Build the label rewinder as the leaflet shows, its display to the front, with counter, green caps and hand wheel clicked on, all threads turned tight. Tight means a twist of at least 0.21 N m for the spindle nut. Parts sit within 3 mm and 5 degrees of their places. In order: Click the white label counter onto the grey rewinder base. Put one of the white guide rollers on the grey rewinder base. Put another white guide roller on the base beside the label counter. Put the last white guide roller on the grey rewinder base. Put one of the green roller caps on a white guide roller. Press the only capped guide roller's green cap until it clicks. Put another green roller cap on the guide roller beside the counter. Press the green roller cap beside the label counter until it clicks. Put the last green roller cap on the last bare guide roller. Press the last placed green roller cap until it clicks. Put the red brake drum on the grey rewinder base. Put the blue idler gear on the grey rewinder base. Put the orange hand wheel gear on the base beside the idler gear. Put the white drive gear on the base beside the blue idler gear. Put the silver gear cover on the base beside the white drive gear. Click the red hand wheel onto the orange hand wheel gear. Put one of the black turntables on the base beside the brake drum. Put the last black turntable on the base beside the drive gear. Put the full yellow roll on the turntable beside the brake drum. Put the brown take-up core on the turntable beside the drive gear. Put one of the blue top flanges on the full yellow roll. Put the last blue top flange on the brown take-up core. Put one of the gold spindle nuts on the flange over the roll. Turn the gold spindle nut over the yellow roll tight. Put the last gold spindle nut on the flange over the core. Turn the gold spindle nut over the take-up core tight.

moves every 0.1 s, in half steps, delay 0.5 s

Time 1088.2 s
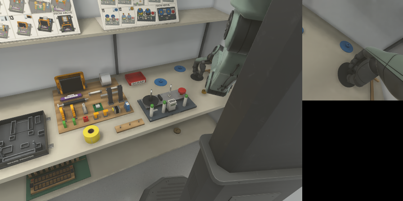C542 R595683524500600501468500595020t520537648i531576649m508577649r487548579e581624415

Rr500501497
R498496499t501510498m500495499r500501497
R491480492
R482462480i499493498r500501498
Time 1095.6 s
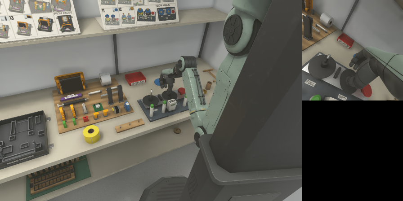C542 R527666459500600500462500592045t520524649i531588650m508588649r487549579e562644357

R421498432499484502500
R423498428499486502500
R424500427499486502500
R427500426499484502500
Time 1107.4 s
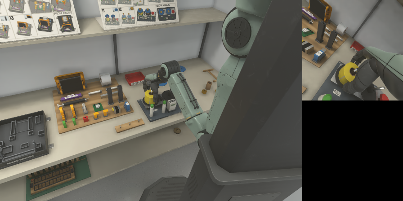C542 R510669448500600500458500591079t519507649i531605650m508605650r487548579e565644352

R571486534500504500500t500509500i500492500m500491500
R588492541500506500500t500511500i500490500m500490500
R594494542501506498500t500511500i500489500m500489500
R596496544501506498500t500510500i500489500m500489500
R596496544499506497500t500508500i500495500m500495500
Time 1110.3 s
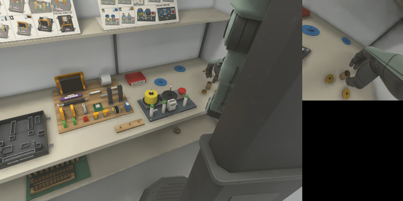C542 R607668491500600500477500597040t519527649i531585650m508585650r487548580e580637391

R499532502
R498530499
R500524500t500502500i500499500m500498500
R500518500t500503500
R500512500t500506499i500497499m500497499r500500497
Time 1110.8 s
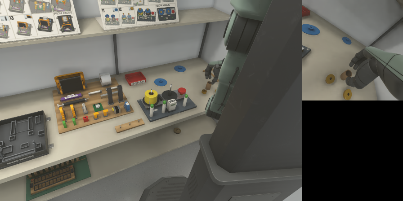C542 R606672492500600500477500597040t519527649i531585650m508585650r487548580e579637390

R500506500t500501500i499500500m500499500r500500499
Rt500503500i500498500m500498500
Rt500498501i500501501m500500501r500500502
Rt500501500m500499500r500500501
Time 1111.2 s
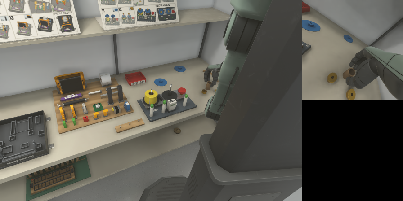C542 R606677492500600500477500597037t520528649i531584650m508584650r487548580e579637389

Rt500505499i500498500m500497499r500500499
Rt500503500i500496500m500496500r500500501
Rt500503500i500494500m500495500r500500501
Rt500498500i500495500m500501500r500500501
Rt500498500i500494500
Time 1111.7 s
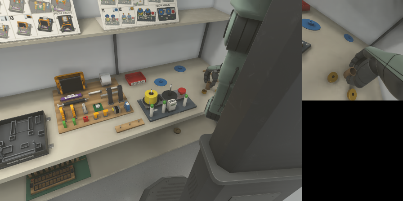C542 R606678492500600501477499597033t520531649i531584650m508582650r487548579e578638389

Rt500501500i500499500m500499500
Rt501507499i500499499m500496499r500500498
Rt501508499i500499499m500495499r500500496
Rt500505499m500498499
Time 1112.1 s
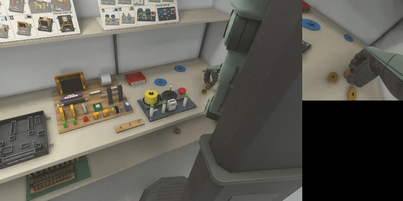C542 R606678492500600501477499597027t520533649i531578650m508579650r487548580e578638389

Rt500505499i499497499m500497499r500500496
Rt500506499r500500497
Ri499496499r500500497
R498498499r500501497
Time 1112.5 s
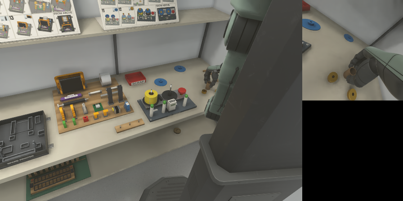C542 R606678492500600501477499597026t520534649i531578650m508579650r487548578e578638389

R491484496r500501497
R480468491500498500500
R456458480i500497499r500501497
R434456469499496502500t501507498m500497499
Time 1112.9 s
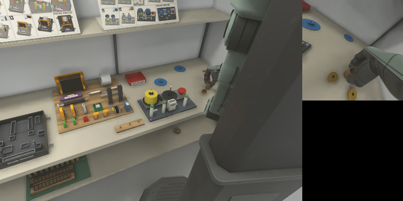C542 R606678492500600501477499597025t520534649i530578650m508578649r487548574e578638389

R423456464r500501498
R417456463500496500500t501508498i499496499m500496499r500502499
R415460462t500509498
R416462460497496501500i499495499m499495499r500501499
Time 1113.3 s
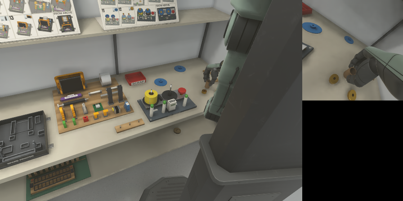C542 R601672489500600501477499597025t520534649i531577650m508578649r487550570e576639386

R416462460
R415464462499496502500t501509498
R413466460499494502500
R414464459499494502500
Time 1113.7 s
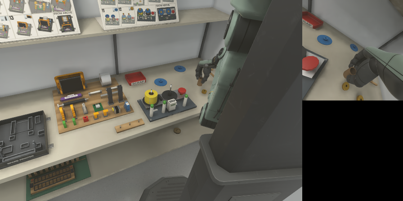C542 R583663481500600501474499597025t520534648i531578650m508578650r487552568e570641379

R416466460499496502500
R418466461499496502500
R425470464
R435476471499496502500
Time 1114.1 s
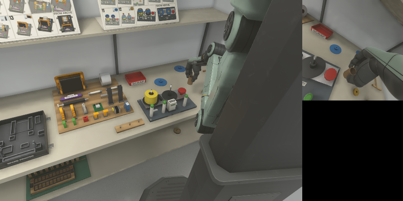C542 R564655472501600500471500596024t520534648i530577650m508578650r487552567e565643373

R451488479
R467500485
R484506492
R494510498t500507498i500496499m500496498
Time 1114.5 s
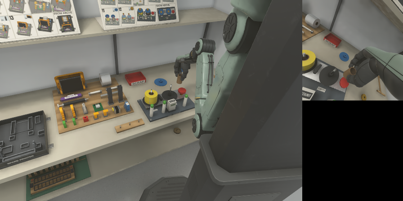C542 R546647464500600500469500595024t520534648i530577650m508578650r487552567e562643369

Rt500506499i500497500m501497499
hold
Ri499497499m500497499
hold
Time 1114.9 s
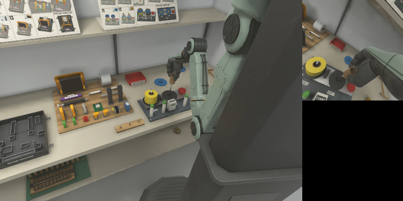C542 R538646460500600500467500595024t520534648i530577650m508578650r487552567e561643367

hold
R502508501
R503518502
R502532501
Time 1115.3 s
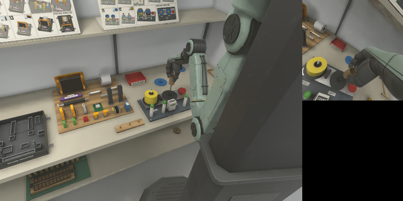C542 R538647460500600500467500595025t520534649i531577650m508578650r487552567e561643367

R500542500
R501548498
R500546500
R500534500
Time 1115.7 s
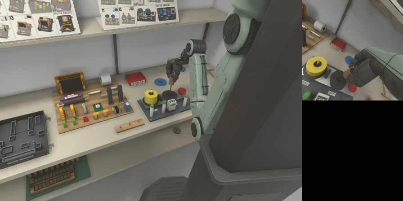C542 R539649460500600500467500594025t520534649i530577650m508578650r487552567e561643365

R500520500
R500512500
R498512499
R498514499
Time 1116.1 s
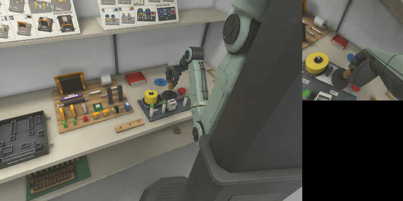C542 R539659460500600500467500594025t520534649i530577650m508578650r487552567e562644359

R500512500
hold
R500502500
hold
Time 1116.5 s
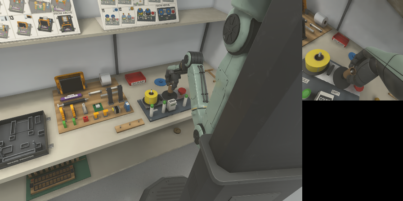C542 R539663460500600500467500595025t520534649i530577650m508578650r487552567e562644357

hold
R500512500
R500522500
R500520500
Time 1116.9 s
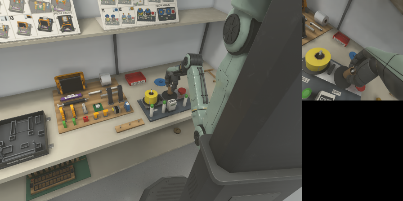C542 R538665460500600500467500595025t520534649i530577650m508578650r487552567e562644356

R500514500
hold
hold
hold
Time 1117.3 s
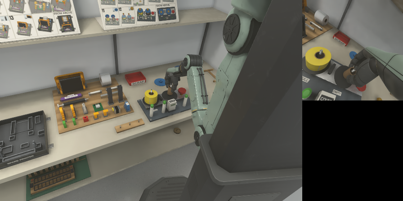C542 R538667460500600500467500594025t520534649i530577650m508578650r487552567e562644355

Rt500503499i500499500m500499499
Rt500499500i500499500m500499500
Ri500501500m500501500
hold
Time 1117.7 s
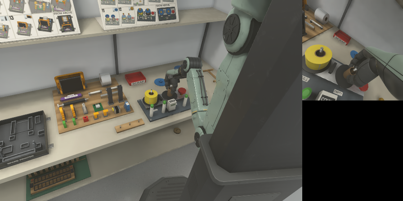C542 R538669460500600500467500595026t520533649i531578650m508578650r487552567e562644354

Rt500499500i500502500m500502500
hold
Rt500495500i500505500m500505500r500500501
Ri500505500m500505500r500498505
Rt500497500r500497508
Rr500497508
Rr500499506
Rr500500504
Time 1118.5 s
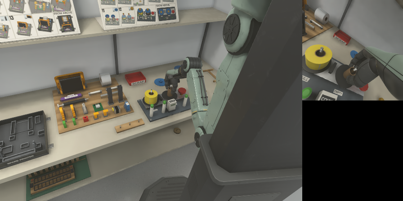C542 R538669460500600500467500595030t519531649i531580650m508580650r487552567e562644354

hold
hold
R500476500r500500501
R502452501
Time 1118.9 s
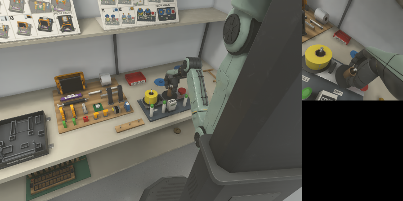C542 R538669460500600500467500595038t519528649i531584650m508585650r487548576e562644354

R503436507
R507434514t500502500i500498500m500498500
R513452531t500501500i500499500m500499500
R516478547t500505499i500498499m500498499r500500499
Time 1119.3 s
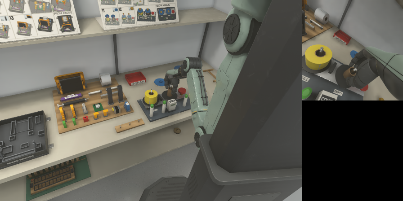C542 R538668460500600500467500595038t519527649i531584650m508585650r487549579e562644355

R506504567t500501500i500498500m500499500r500499500
R488520581i500499500
R474528589t500503500i500498500m500498500r500500499
R464532589t500501500i500499500m500499500r500501500
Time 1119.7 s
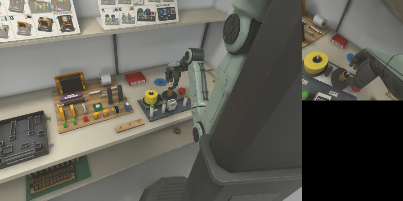C542 R539656462500600500467500595038t519528649i531584650m508585650r487549580e562644362

R459534588t500501500
R462534585t500504499i500498499m500498499r500500499
R467536574t500501500i500501500m501500500r500500501
R471540560t500503500i500499500m500499500r500500499
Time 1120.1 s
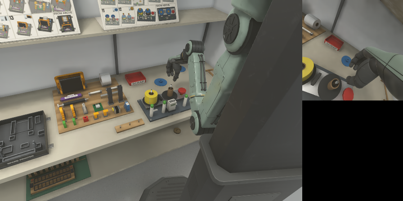C542 R539656478500600499467501594033t519530649i531582650m508583650r487548580e560641379

R480540537t500506499i500497500m500497500r500500497
R490538518t500498500i500500501m500500501r500500501
R497528505
R500516500t500495501i500502500
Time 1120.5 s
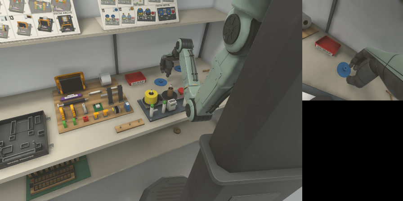C542 R531664497500600499467501594028t520533648i531580649m508581649r487549579e557637393

hold
R500502500
hold
hold
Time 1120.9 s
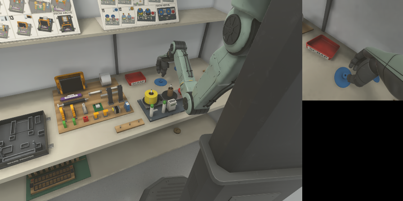C542 R528672504500600499467501594026t520535648i531579650m508580650r487548579e556636396

hold
R500510500
R501522498
R501530498
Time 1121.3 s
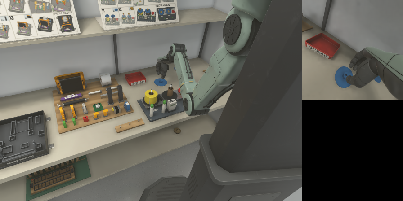C542 R528674504500600500467500595030t519531649i531580650m508581650r487549580e556636395

R500532500
R500530500501502498500
R500524500t500502500i500499500m500498499
R500518500500500500500t500503500i500500501
R500512500t501509498i500497499m500496498r500500498
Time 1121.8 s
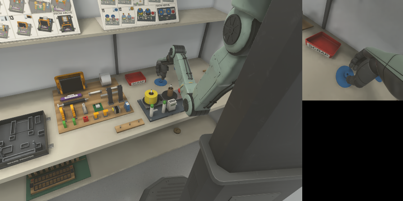C542 R528678504500600500467500595030t519531649i531581650m508581650r487549580e556637394

R500506500t500501500i500498500m500499500r500500499
hold
Rt499498501i500501501r500500501
Rt500507498i500497499m499497499r500500499
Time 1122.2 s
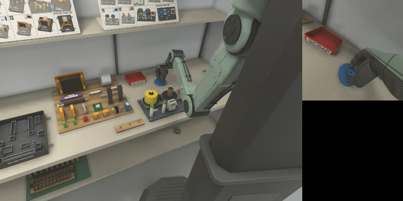C542 R528683504500600500468500595029t520532649i531580650m508580650r487549580e556637393

Rt500501500i500498500m500499500r500500501
Rt500502501i500495500m500497501
Rt500497501i500501500m500497501
Rm500496500
Rm500494500
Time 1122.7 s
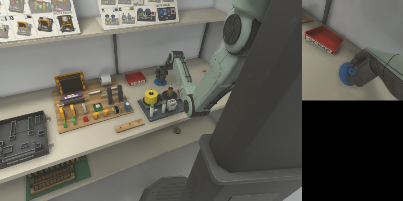C542 R528684504500600500468500595025t520535649i531579650m508578649r487549579e556637393

hold
Rt500506499i500498500m500499499r500500499
Rt501512497i499496499m500498498r500500496
Rt501513497i499495499m500497498
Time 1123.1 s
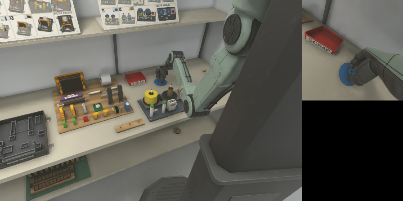C542 R528684504500600500468500595021t519536649i531577650m508575650r487549580e556637393

Ri499496499m499494497r500500496
Rt500511497i500495499m499493497r500500497
Rr500500497
Rr500500497
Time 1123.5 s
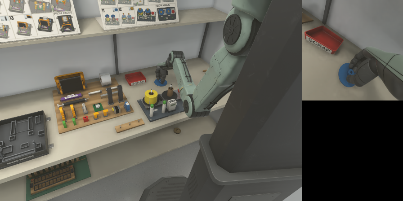C542 R528684504500600500468500595020t520536649i531577650m508573650r487549579e556637393

Rt500511497m500493497r500501497
R499490494
R496472488t499511497r500501497
R490458469500498500500
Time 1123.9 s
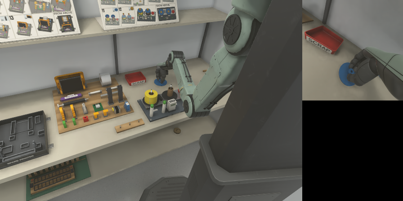C542 R528684504500600500468500595017t520539648i530576649m508573650r487549574e556637393

R479450445500496500500r500501497
R475448427500496500500t500512496
R473446422500496500500t500514496i499494498m500492497r500502499
R472446420497494501500t500516495i499493498m500491496
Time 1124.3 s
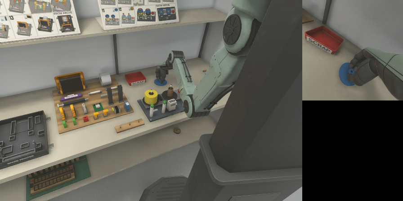C542 R528683504500600500468500595016t520539648i531575649m508573649r487550571e556637393

R472446420t500516495m500490496
R472446420497496501500
R471448418498494499500
R472450416498494499500
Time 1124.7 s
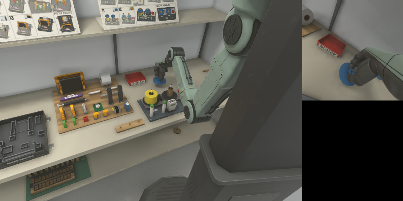C542 R523671491500600501466499594016t520539648i531575649m508573649r487551568e556641382

R474454414
R477466419497496501500
R480480426
R486496439497496501500
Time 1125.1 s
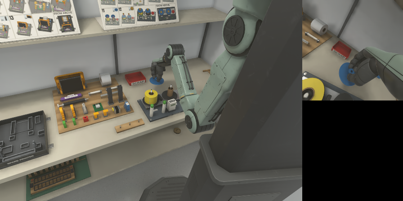C542 R517659474500600501463499593016t520539648i531575649m508573649r487552568e557642373

R492512456
R495518475
R497514491t499511497i499496499m500493497
R501510498
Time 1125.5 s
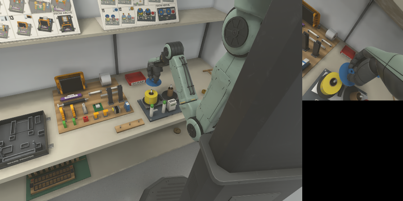C542 R512650456500600501460499592016t520539648i531575649m508573649r487552568e558643365

hold
R500500500
hold
hold
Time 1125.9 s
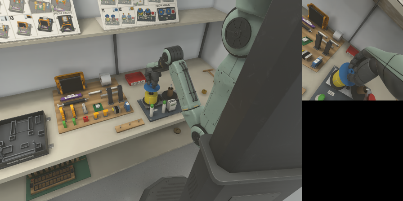C542 R510652447500600500458500591016t520539648i531575649m508573650r487552568e561644359

hold
R499504502
R499508502
R498510499
R498512499
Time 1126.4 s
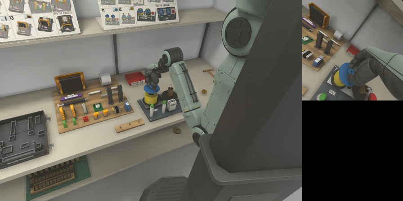C542 R510653447500600500458500591016t520539648i531575649m508573650r487552568e561644359

R500514500
R502512501
R500506500
R500502500
hold
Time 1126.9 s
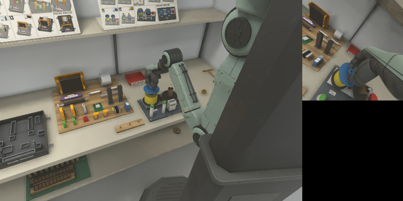C542 R510655447500600500458500591016t520539648i531575649m508573650r487552568e562644358

hold
R500514500
R500526500
R500524500
